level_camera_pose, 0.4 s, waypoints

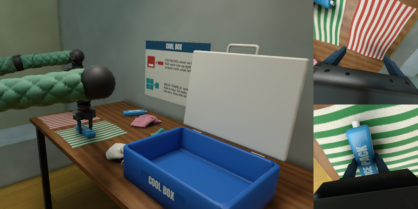R -378 502 1208, 0 100 0, 75 0 66, 50. L -490 331 1477, 0 100 0, -77 0 64, 110. Camera 525, 1 27 96, 100 -3 0
R406625552500600500575500566050 L377583619500600500423500564110

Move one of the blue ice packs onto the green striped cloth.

R405626552500600500575500566040
